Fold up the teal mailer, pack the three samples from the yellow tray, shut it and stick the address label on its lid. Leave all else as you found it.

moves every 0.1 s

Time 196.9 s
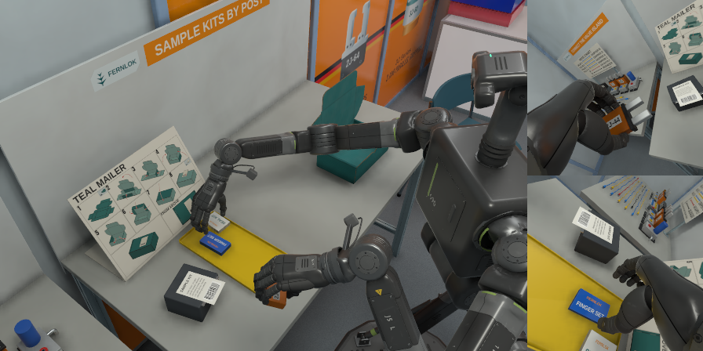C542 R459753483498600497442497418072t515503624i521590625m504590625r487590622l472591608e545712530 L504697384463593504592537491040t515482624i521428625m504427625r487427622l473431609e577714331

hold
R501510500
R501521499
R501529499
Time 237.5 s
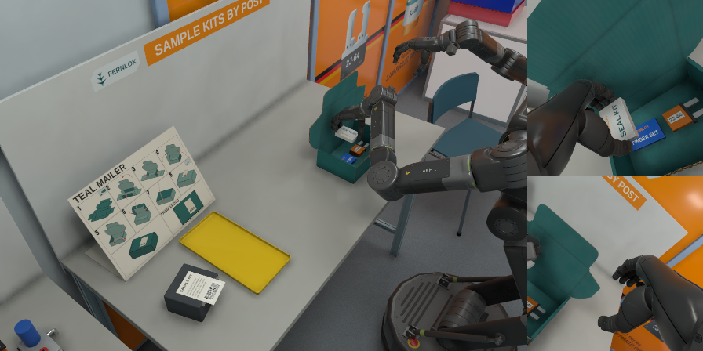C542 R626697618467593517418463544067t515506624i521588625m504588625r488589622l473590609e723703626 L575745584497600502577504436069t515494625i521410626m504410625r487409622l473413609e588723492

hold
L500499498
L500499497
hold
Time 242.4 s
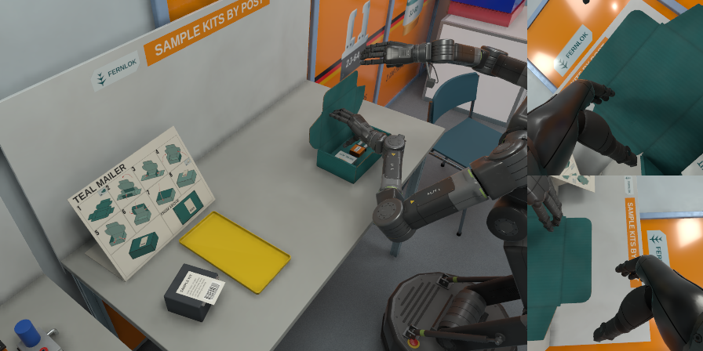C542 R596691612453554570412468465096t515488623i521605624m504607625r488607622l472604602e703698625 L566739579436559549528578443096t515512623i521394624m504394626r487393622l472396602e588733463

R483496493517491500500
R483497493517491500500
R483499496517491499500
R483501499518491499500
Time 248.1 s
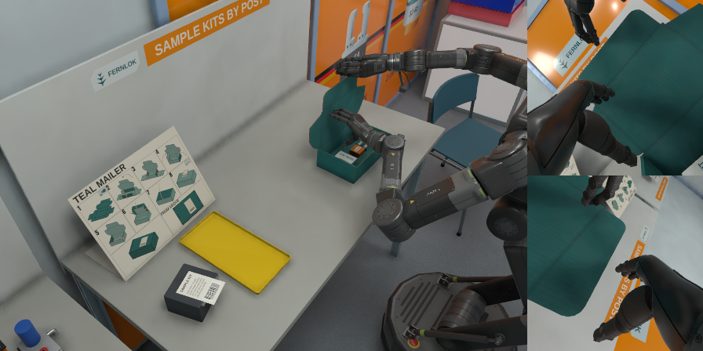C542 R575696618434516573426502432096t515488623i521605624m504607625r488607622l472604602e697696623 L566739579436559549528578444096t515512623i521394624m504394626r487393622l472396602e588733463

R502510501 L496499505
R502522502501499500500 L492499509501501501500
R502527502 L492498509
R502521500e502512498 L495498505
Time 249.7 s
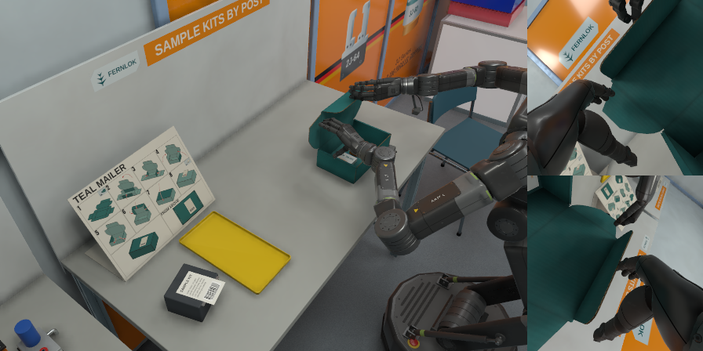C542 R587714608433516572427502432096t515488623i526606624m504607625r488607622l472604602e707710622 L555739564436559549527578443096t515512623i521394624m504393625r487393622l472396602e586729449

R503517498i503502500 L481498467
R502521500i500501500 L480498468499500499500e499482470
R499524502i501500500 L478499469e499481472
R497525503i501500500 L475500472499500499500
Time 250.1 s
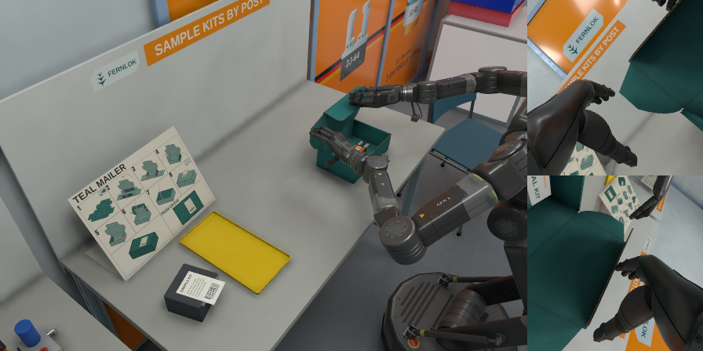C542 R588722608433515572427501432096t515488623i523607624m504607625r488607622l472604602e709715620 L546739551437560549528577442096t515512623i521394624m504393625r487393622l472396602e585722436

R494524505i502500500 L472504478
R496521505i502499500 L469508487499500498500
R514509500500501499500 L470514502
R533494495499501500500 L474517515
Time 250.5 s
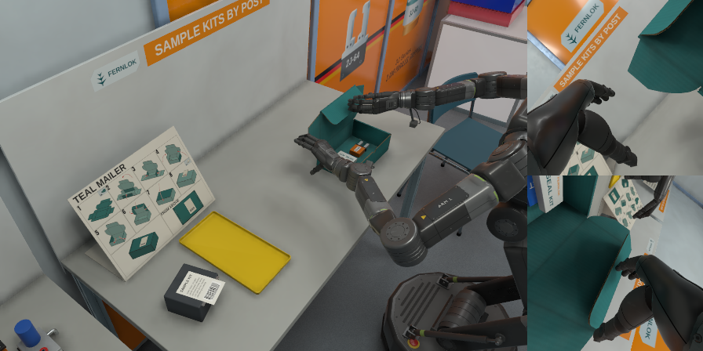C542 R590727608433516572427501432096t515488623i523607623m504607625r488607622l472604602e710720619 L533744549438562548530575441096t515512623i521394624m504393625r487393622l472396602e585720433

R539487499493503502500e530495508 L480518524
R535486507487506504500i501498501 L481517526499499499500
R529488514484507506500i500496501 L481517526e496511533
R526491517483507506500i499494502 L482517523499500499500e497509532
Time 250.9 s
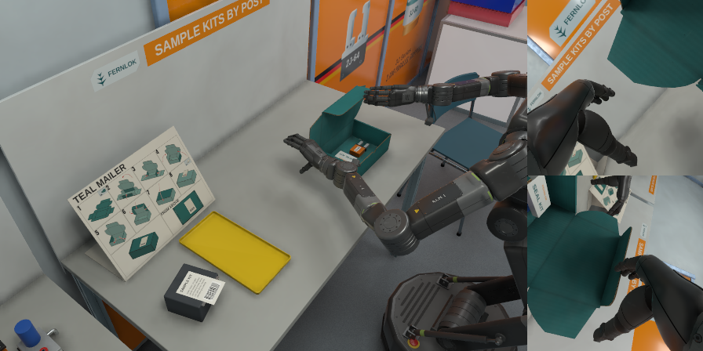C542 R603723610436524573423484438096t515488623i524604624m504607625r488607622l472604602e722719620 L525751559438563547531574441096t515512623i521394624m504393625r487393622l472396602e584726446

R522495521483507507500i498499500 L489511515
R518499525483507507500i498502500
R513506526484507507500
R510509528484507506500i499502500
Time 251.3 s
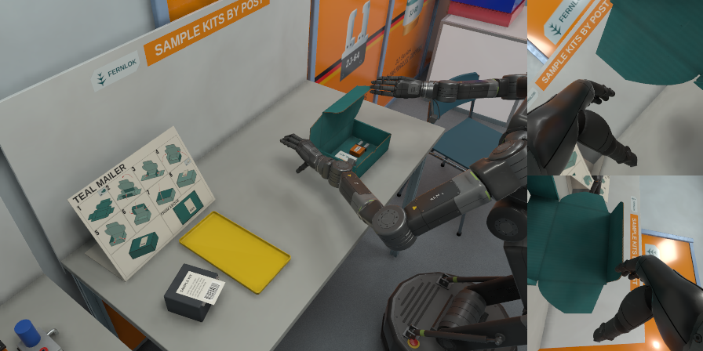C542 R610724620440535572420463452096t515488623i521606624m504607625r488607622l472604602e733722618 L523753562439564547531574440096t515512623i521394624m504393625r487393622l472396602e584727451

R506512528484507506500
R505512529483507507500m501499500
R504512528483507507500m500499500
R505512528483507507500
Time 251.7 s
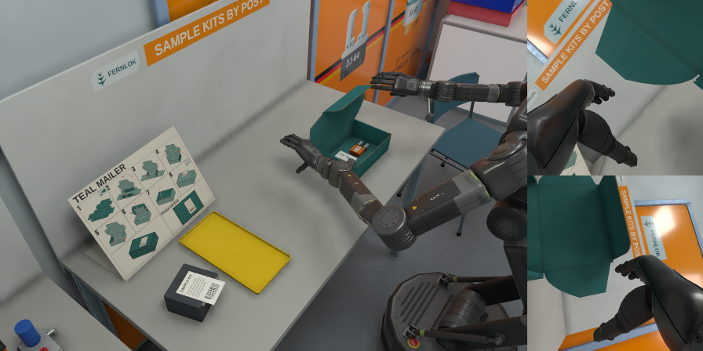C542 R613730632443546568422445471096t515488623i521604625m504606625r488607622l472604602e737727614 L523754562439564547531574440096t515512623i521394624m504393625r487393622l472396602e585727451

R505512528484507507500
R505512528484507507500
R505513527484507507500
R504513528483507506500
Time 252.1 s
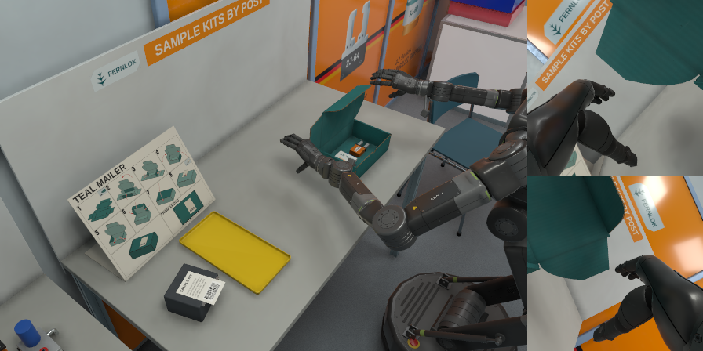C542 R615736643444555562426433492096t515488623i521604625m504606625r488607622l472604602e738733610 L523754562439564547531574440096t515512623i521394624m504393625r487393622l472396602e585727451

R501515527483507506500
R497516526483507507500
R490520521485507506500
R483522517487506506500
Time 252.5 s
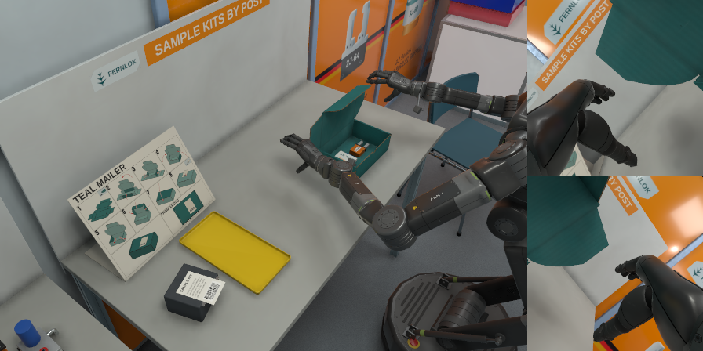C542 R613744653444562554433427515096t515488623i521604625m504606625r488607622l472604602e734738606 L524754562439564547531574440096t515512623i521394624m504393625r487393622l472396602e585727451

R473526513492504504500
R468530510
R477520505500500500500
R491507501
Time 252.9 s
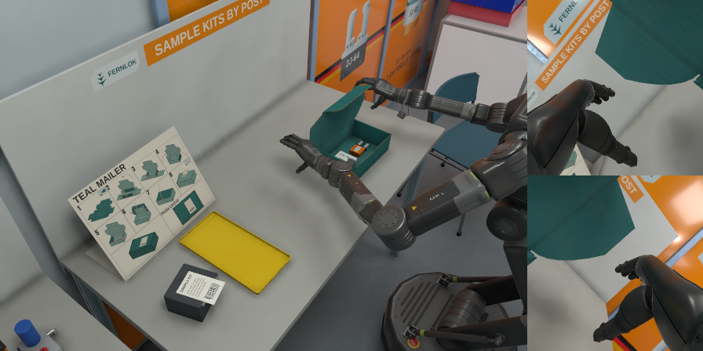C542 R603754657443564552436426520096t515488623i521604625m504606625r488607622l472604602e720744600 L523754562439564547531574440096t515512623i521394624m504393625r487393622l472396602e585727451

hold
hold
R502499500
hold
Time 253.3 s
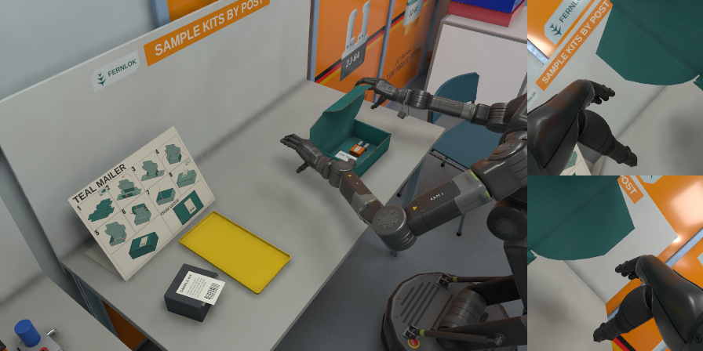C542 R603754657443563552436426520096t515488623i521604625m504606625r488607622l472604602e720744600 L524753562439564547531574440096t515512623i521394624m504393625r487393622l472396602e585727451

hold
hold
L501499500
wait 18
R495502489 L508502507
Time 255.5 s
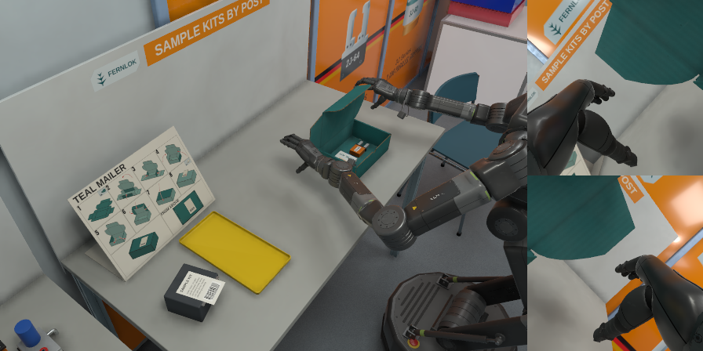C542 R603754657443563552436426520096t515488623i521604625m504606625r488607622l472604602e720744600 L523754562439564547531574440096t515512623i521394624m504393625r487393622l472396602e585727451

R489505480e490508489 L516505515500499500500
R488505478 L518505517
R492502483 L514502512
R498501486 L512501506
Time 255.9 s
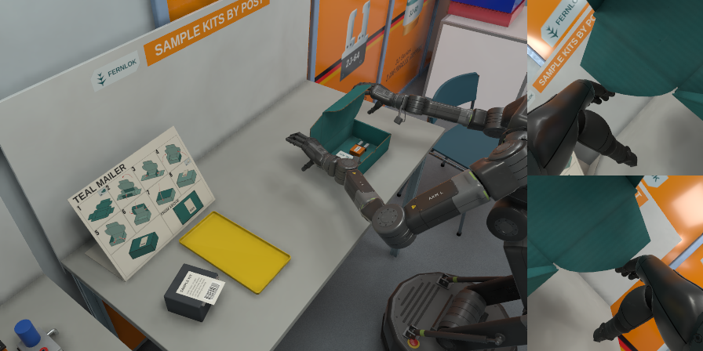C542 R598756650443564552436426520096t515488623i521604625m504606625r488607622l472604602e716747596 L529756568439564547531574441096t515512623i521394624m504393625r487393622l472396602e586730455

R502501487 L513501502
R506502486 L516503498
R508504485i502502499 L517505496
R509505485501500499500i503503499 L518506496i502499500
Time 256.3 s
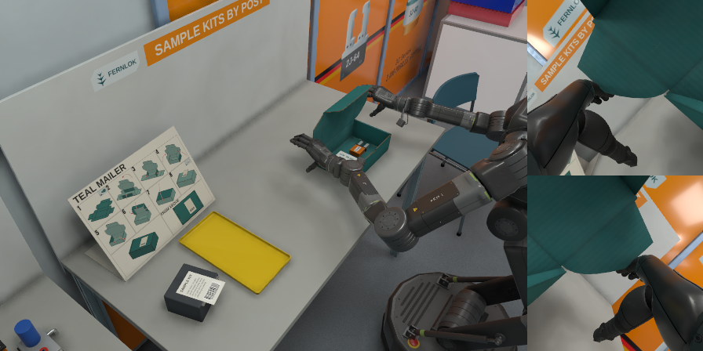C542 R601756647442564551437426521096t515488623i519604625m504606625r488607622l472604602e719750594 L533757566439564547533574442096t515512623i519395624m504393625r487393622l472396602e587731453

R508506485 L517505497i503499500e502501493
R506502482i504504498 L520502499
R504500478i503504499 L522500502
R500499475i503504499 L524499507i503499500
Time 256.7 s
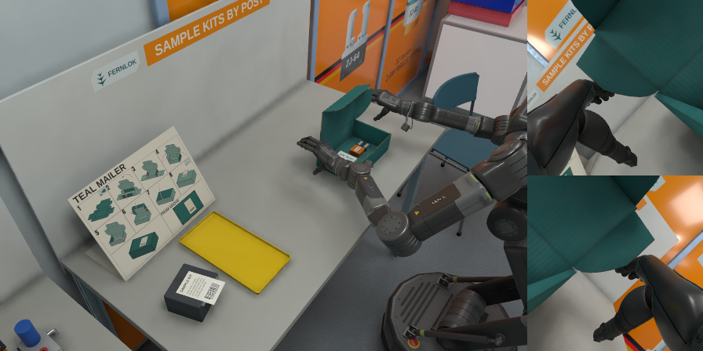C542 R604757640443564551437426521096t515488623i521604625m504606625r488607622l472604602e722752590 L540757564439563548532575442096t515512623i521394624m504393625r487393622l472396602e588732450

R497499475 L525499511
R493498474i502503499 L524499515i502500500
R490498476 L521499517
R488498481 L516498516e500503514
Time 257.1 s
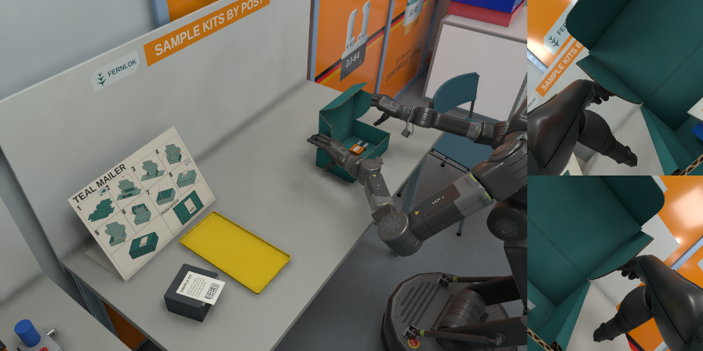C542 R601757631443564552436426521096t515488623i523609623m504606625r488607622l472604602e720755584 L549757568439564547532574441096t515512623i522395625m504393625r487393622l472396602e590735453

R491498488i500499500 L509498512
R502498503i499498500 L496498497i500498499
R514497518i499499500 L486497482i499497499
R525494532i499500500 L477494468
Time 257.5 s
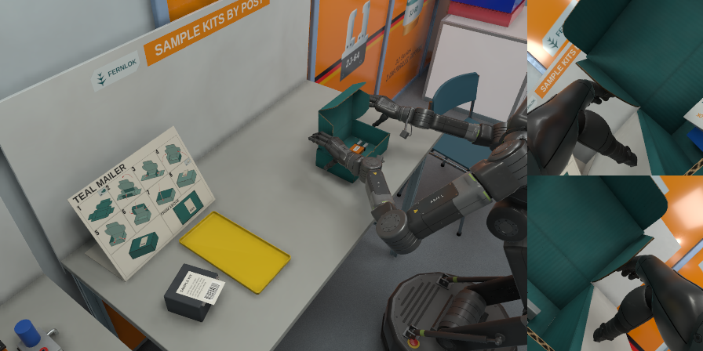C542 R601757631443564552436426521096t515488623i522606623m504606625r488607622l472604602e720755585 L548757568439564547532574441096t515512623i522397625m504393625r487393622l472396602e589734452

R527490535500501499500t500509502i499492502m500497500r500497500l500498501e525482531 L475490464499499500500t500493501i499501500m500503500r500503500l500501501e494482471
R517480526498505496500t500514502i499485502m500491500r500492500l500494503 L480479477497495497500t500487502i499509501m500509500r500509500l500506503e488478484
R502469512495509493500t500517501i499483501m500488500r500489500l500492504 L489468495495491494500t500484501i499512501m500512500r500512500l500509505e483477505
R493463504494511492500t500512500i500488500m500488500r500490499 L495463507494488491500t500487500i500513500m500512500r500512500l500510505e481478518
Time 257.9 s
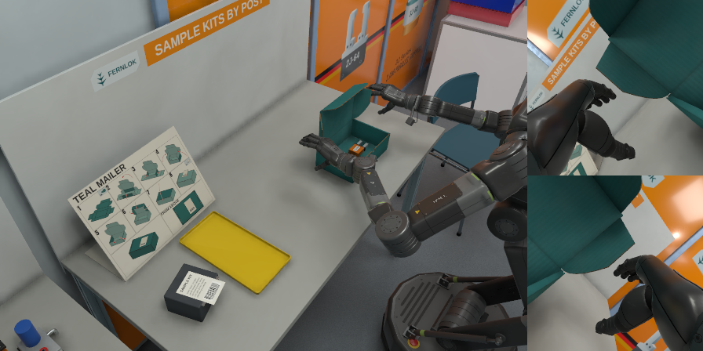C542 R608749641450568553434430527080t515500625i521593625m504598625r488599622l472599605e725748596 L540749559438567541538571440083t516501625i521403626m504401625r487401622l472403606e584726447

R492463503494512491500t500510500i500488500m500488500r500489500l500495502 L495463508493488491500t499490500i500511500m500512500r500512500l500511503
R492463502493512491500t500506500i500494500m500488500r500489500l500493503 L496463507493488491500i500512500m500512500r500512500l500511502
R493462502493512491500t500507500i500495500m500489500r500488500l500488503 L496462506493488491500t500492500i500505500m500512500r500511500l500505501
R493461502494512491500i500497500m500495500r500496500 L497462506493488491500i500505500m500505500r500505500
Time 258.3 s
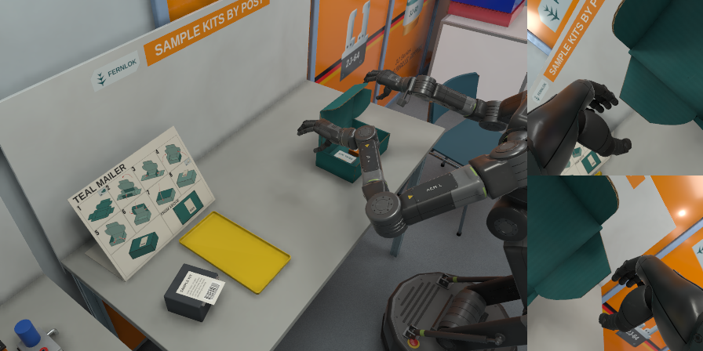C542 R606735643467578553432441545058t515511624i521583625m504584625r488586622l472590609e711742602 L538735562442578523556559442059t515490625i521417625m504416625r487416622l473416610e579718457

R493464501494511490500t500501500i500499500m500501500r500495500l500492500 L497464507492490492500t500496500i500504500m500504500r500504500l500502499
R493478499494501490500t500509499i500494500m500499500 L499478507492499492500t500498500i500503500
R493491496495491490500t500501500i500499500m500498500r500498500l500499500 L502491508492509493500t500489498i500507499m500505499
R495499496496485491500t500507500i500496500r500498500 L503499507492514493500t500498500i500502500m500501500e494484497
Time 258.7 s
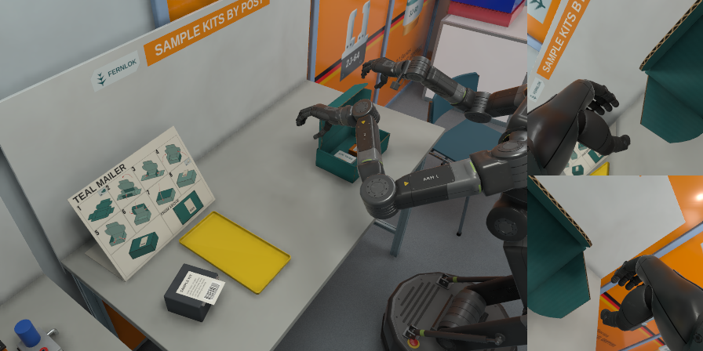C542 R603727643480586547427455551048t515517624i521578625m504582625r488581622l472582609e699734605 L537727565451586512563545437049t515484624i521421625m504420625r487420622l473418609e576712465

R494500494496484491500t500497500i500501500r500499500 L504499508493516493500t500502500i500499500
R494500495495484491500i500501500m500499500 L504500508493516493500
R493500494495484491500t500496500 L504501509493517493500i500498500
R493501495495484492500 L503500508493516493500
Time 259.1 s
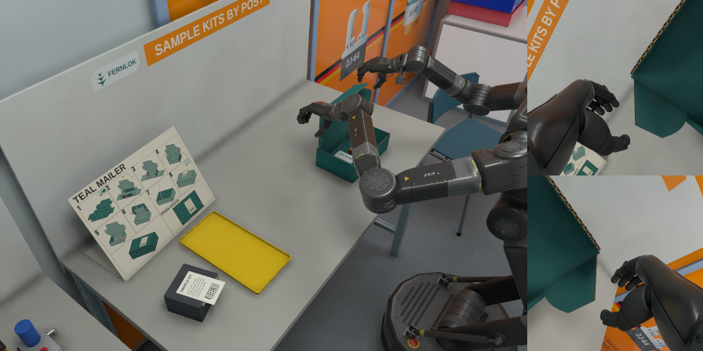C542 R600727640482591536412469535050t515515624i521579625m504580625r488580622l472582609e698729610 L539727568461591512550531420050t515486624i521420625m504421625r487420622l473418609e574706465

R493501495495484492500 L503500508493516493500
R493500495495484491500 L504500509493516493500
R493500494495484491500 L504500509493517493500
R493500494494483491500 L504500508493516492500
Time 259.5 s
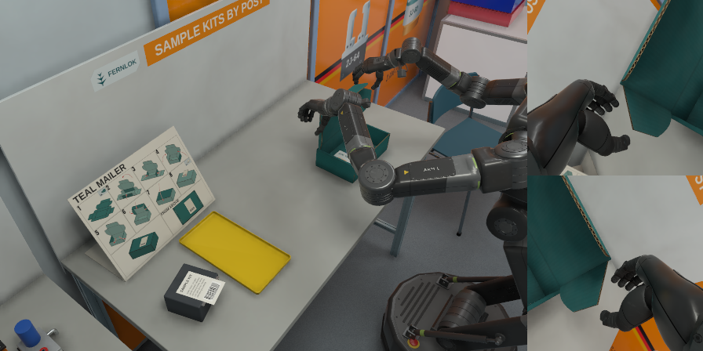C542 R596728638487596526403482516051t515514624i521579625m504580625r488580622l472582609e694722612 L541728572473596509533518407051t515486624i521420625m504421625r487420622l473418609e573702469

R493500494495483491500 L503500508493516492500
R493500494495484491500 L504500509493516493500
R493500494495485492500 L504500508493515494500
R497499497497491495500 L503499505496510496500
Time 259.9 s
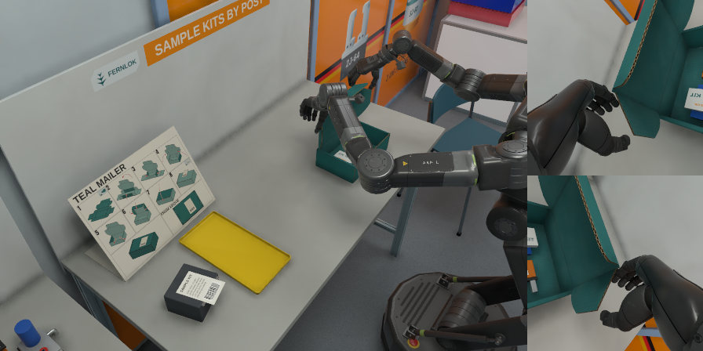C542 R593729636494599515400495494051t515514624i521579625m504580625r488580622l472582609e687715613 L542729575484599503513505401051t515486624i521420625m504421625r487420622l473418609e573698476

R500499498
R502499499500500500500 L502499499
hold
hold
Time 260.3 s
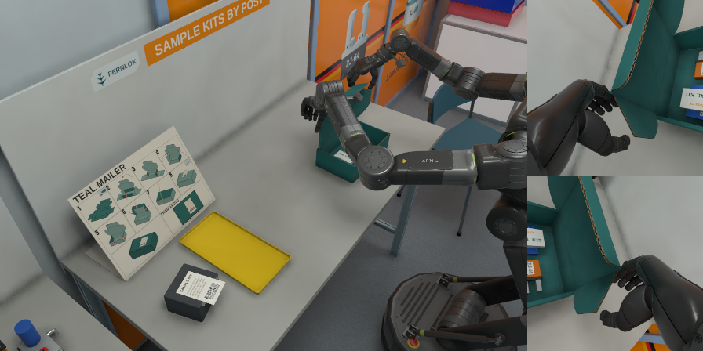C542 R593729635495599514400496491051t515514624i521579625m504580625r488580622l472582609e686714613 L543729576485599503509504400051t515486624i521420625m504421625r487420622l473418609e573698478

hold
R489501492500500498500 L504501512498500499500
R479502484499501496500 L508502522496500498500
R482501483499504497500 L509501518497496498500
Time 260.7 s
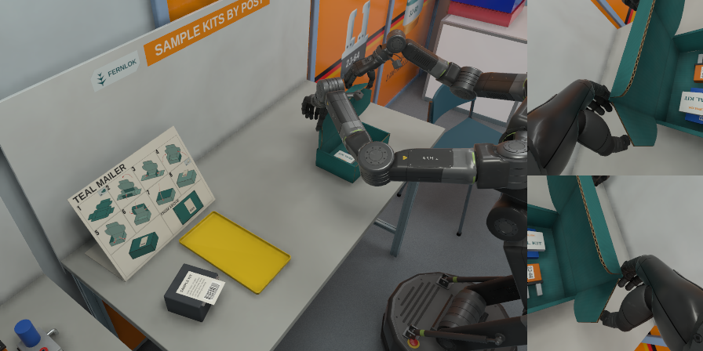C542 R589730633498599513400499492051t515514624i521579625m504580625r488580622l472582609e682712611 L545730580487599500509501400051t515486624i521420625m504421625r487420622l473418609e575697483

R495500490499508499500 L507500506499492499500
R502499492499511500500 L508499499500490499500
R503498492499511500500 L509498499500489499500e499496501
R501499489499512500500 L511499502500488499500
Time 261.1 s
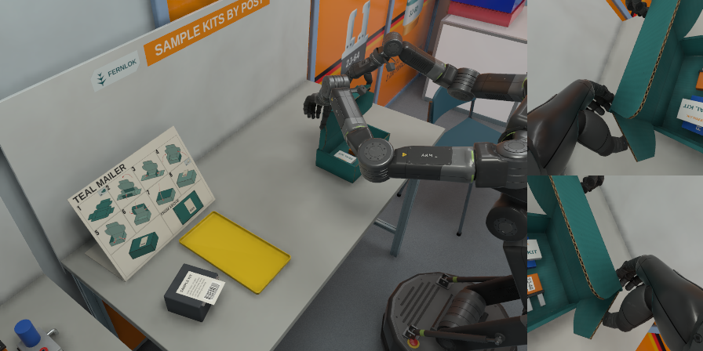C542 R587730629501599512400500505051t514513624i521579625m504580625r488580622l472582609e680713609 L547730581489599497522500402051t514487624i521420625m504421625r487420622l473418609e575697484

R499500485499511500500 L513499506501488499500
R496501482499505501500t502501500 L516502509501495500500t501499500
R497503481501498502500 L517503508502502501500
R505506482503496508500 L519506500507504505500t503497500
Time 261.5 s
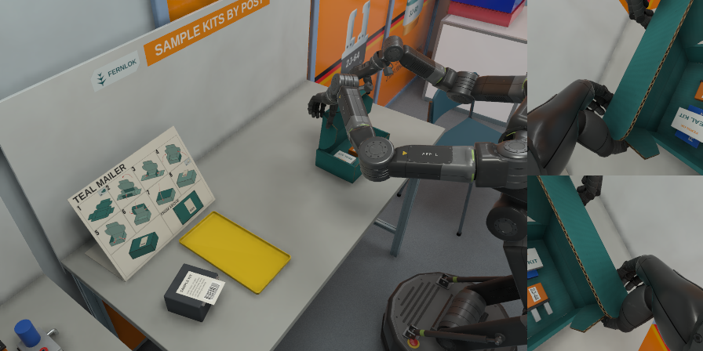C542 R586731624500599511401499513053t512512624i521579625m504580625r488580622l472582609e680716607 L552731584489599497530501404053t512489624i521420625m504421625r487420622l473418609e575697485

R515510482505498514500t505503500 L521509491512502509500
R520513481506499518500t507504501 L524512486515501511500t506495501
R520513481507499518500t508505501e543535500 L524513485516502511500t507495501
R517512485506499515500t508505501 L520512488514502510500t507495501
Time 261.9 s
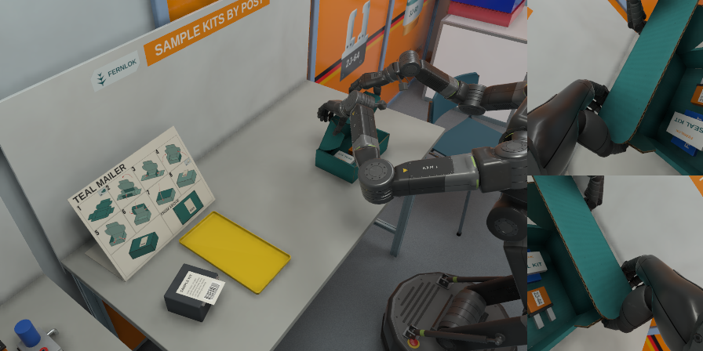C542 R592735618478596520403476509053t512512624i521579625m504580625r488580622l472582609e695730607 L559735579477596517525523406052t512488624i521420625m504421625r487420622l473418609e574706470

R513511488505499512500 L515510491511502508500t507495500
R510510490504499511500t507505500 L512509493509501507500t507496500
R510510491504499511500 L511510493509501507500
R510510491504498511500t506504500 L511510493509501507500t506497500
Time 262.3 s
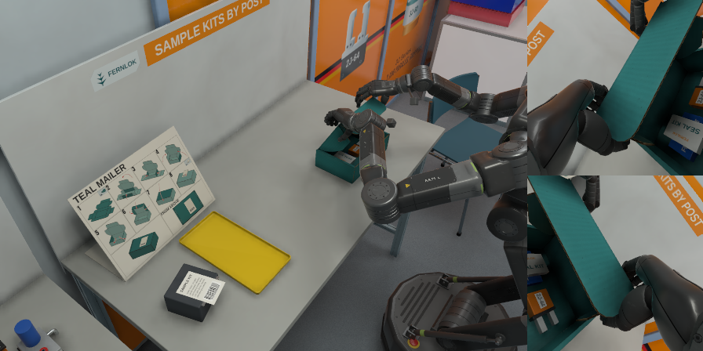C542 R596738614463589526408461505050t515514624i521579625m504580625r488580622l472582609e706738605 L564738576468589531520539410050t515485624i521420625m504421625r487420622l473418609e576713460

R510510492504498510500 L511510492509502507500
R510511493505498510500 L510510492509502507500
R511511493505498510500t504502500 L510511492509502507500t504498500
R510512493505498511500t503501500 L509511492509502507500t503499500
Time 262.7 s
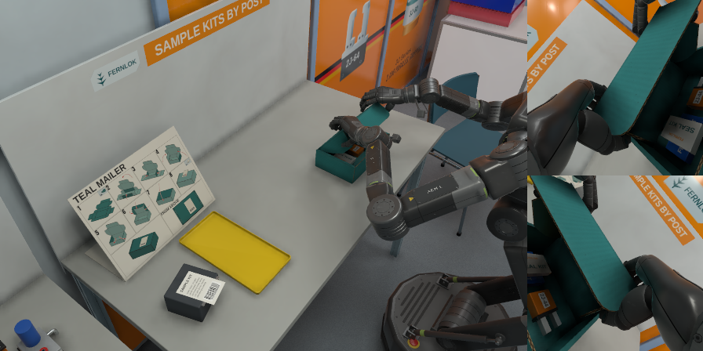C542 R599742611450581531414448499049t518516625i521580625m504580625r488580622l472582609e717744601 L567742573461581543514552416049t517484624i521420625m504421625r487420622l473418609e581721453

R509512494505498511500t502501500 L508512493509503507500t502499500
R509512495505498510500t501500500 L508512493509503508500t501500500
R509512496505497510500 L507512493508503508500
R508513496505497510500 L507513494508503507500t500501500
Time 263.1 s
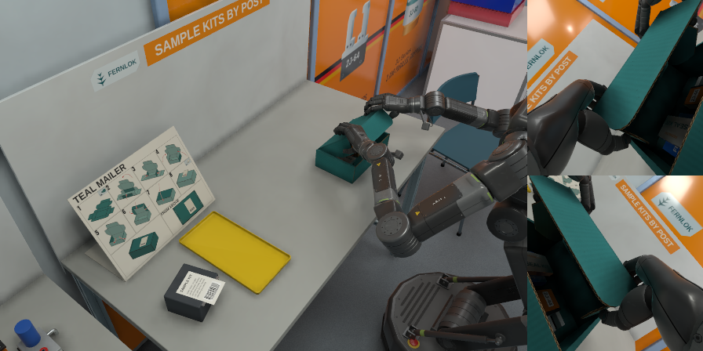C542 R602747609438571534423437492050t517515625i521580625m504580625r488580622l472582609e725749595 L569747570456571555505563422050t517485624i521419625m504421625r487420622l473418609e588730446

R508514497505497510500t501500500 L506513495508503507500i500501500
R507514497505497510500t500499500 L506514495508503508500
R506514498504497509500i500498500 L505513495508503507500t501500500i500502500
R504509498503498506500 L503509496505502505500
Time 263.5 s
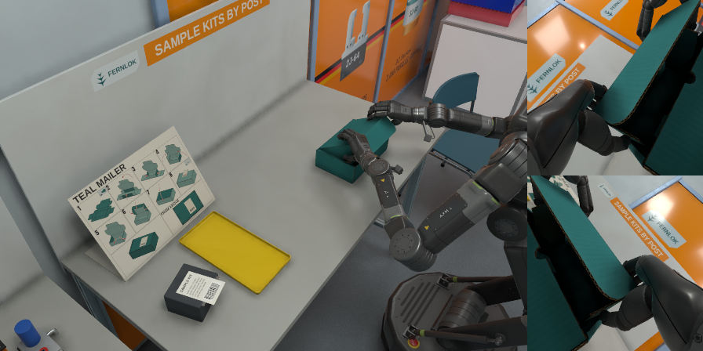C542 R604752608428560536432428484051t516514624i521581625m504580625r488580622l472582609e732752590 L571752568452560564496571430051t516486624i521419625m504421625r487420622l473418609e598741442

Rt500501500 L501504498t501500500
Rt500501500
Lt501499500
Ri501498500
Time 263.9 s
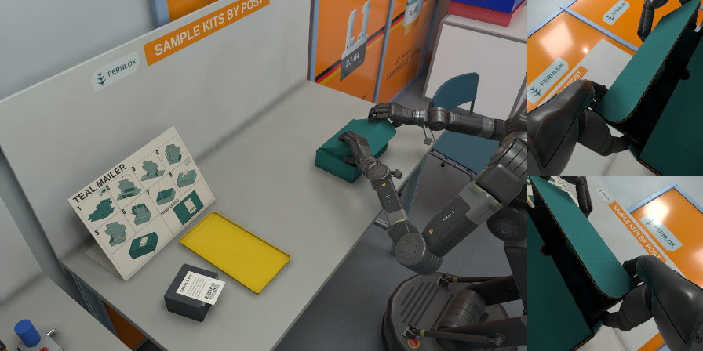C542 R605753608427558536434427482052t515513624i521580625m504580625r488580622l472582609e733752589 L571753568452558566494573431051t515487624i521420625m504421625r487420622l473418609e601744442

Lt501499500
R504491504499501499500t501495500i501504500m500506500r500506500l500506500 L500500499i501502500
R512475511499502497500t501492500i500507500m500507500r500507500l500507500 L498499497499499500500
R514463510498503493500t501492500 L497499496i500503500
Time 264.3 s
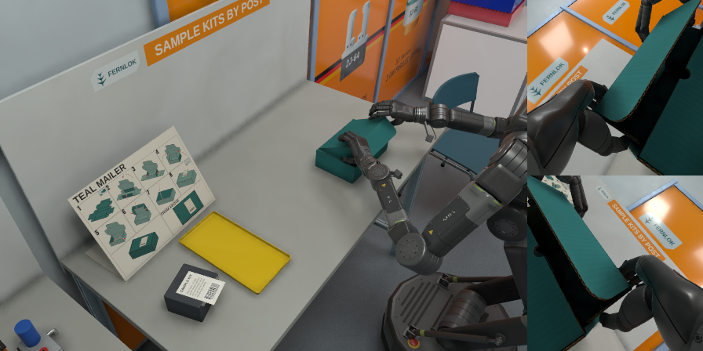C542 R607749609428559537432428484059t515509625i522583626m504584625r488585622l472588610e734751592 L571753567451558565494572431052t515486624i522419625m504421625r487420622l473418609e601743441

R510463500496506488500t500496500m500503500 L498499497499499500500
R503467488494508484500t500499500
R498470482493509482500t500501500
R493475478493509482500 Lt500499500i500503500
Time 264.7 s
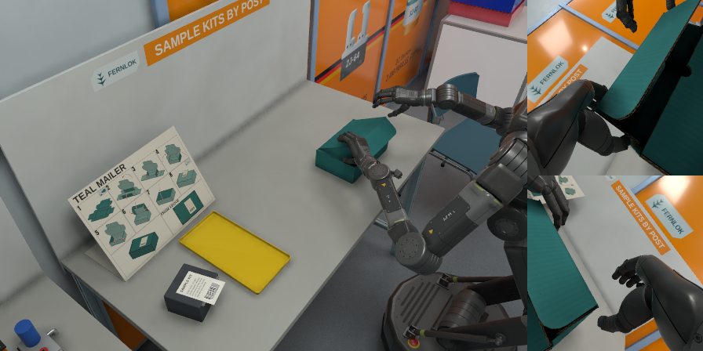C542 R609736607445575537419442497067t515506625i521587625m504587625r488587622l472589609e725747598 L570752567451559564495572430051t516486624i521420625m504421625r487420622l473418609e600743441

R489482475494509482500
R485488473494508481500
R483493473494508481500 Li500504500
R481496473493509482500 Lt499500500
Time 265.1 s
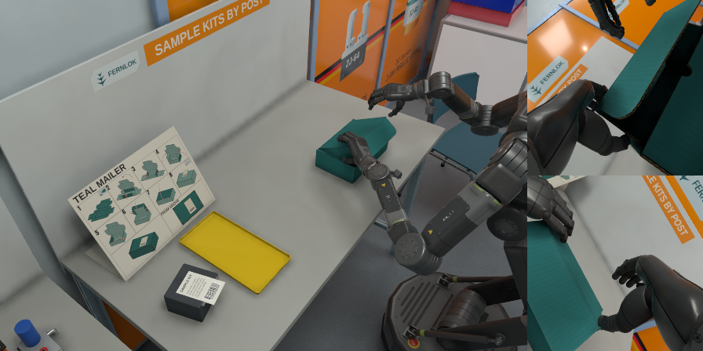C542 R604731596470589534407465512066t515506625i521587625m504587625r488587622l472589609e700744596 L570752567451559564495572430050t515486624i521420626m504421625r487420622l473418609e600743441

R481497472493509482500e444476490
R482503472494508483500e454470497
R484512475496507486500e467472501 L501500500
R489524482497505491500e484483505 L499496498499498499500t500506500i500498500m500494500r500495500l500496500e494495498
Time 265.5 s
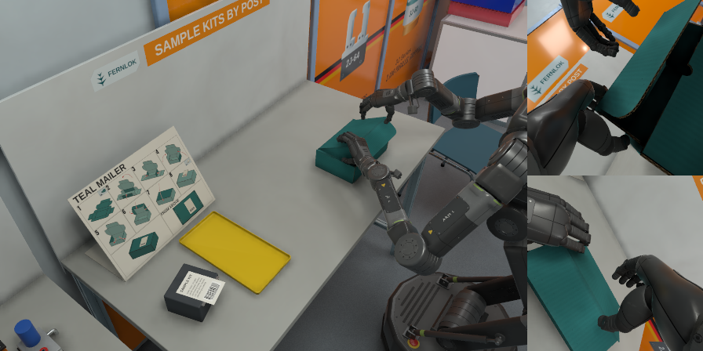C542 R596733585495596527404488525066t515506625i521587625m504587625r488587622l472589609e681733594 L570753567451559564495572431050t515486624i521420626m504421625r487420622l473418609e601742441

R495531491498502496500e501493509 L495489494498493497500i500496500r500494500l500497501e488490497
R500528498e509501508 L491485492497488496500i500495500e487489500
R502514500 L492486495497485494500i500496499l500498500
L493489499496484493500
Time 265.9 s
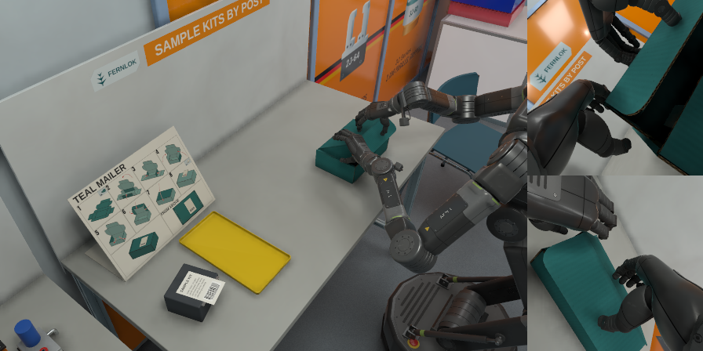C542 R595743583499597525404492527066t515506625i521588625m504587625r488587622l472589609e682732597 L566749564446564555509569428061t515491624i521415626m504415625r487414622l473414610e597739442

Ri500499500 L491492503496484493500i500499500
L490495505496484494500l500499500
L489497507496484494500
Ri500498500 L490498509496484494500
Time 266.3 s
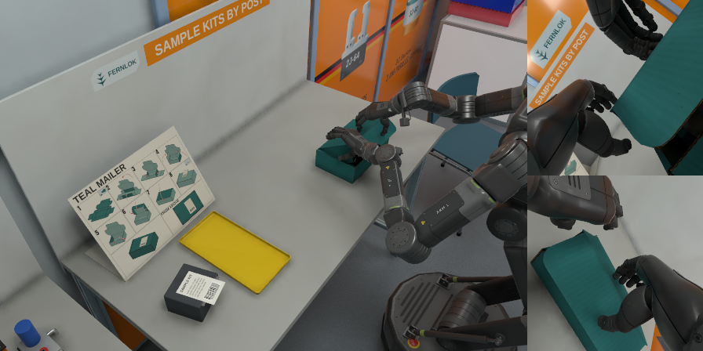C542 R595743583499597525404491527066t515506625i521588625m504587625r488587622l472589609e682732597 L562747565442572538532563429062t515492624i521414625m504415625r487414622l473412609e596741451

L490498509497483493500
L490498509497483493500
L490499509496484494500e501501537
L490500509494490493500t500496500i500504500m500504500r500504500l500504500e496495530
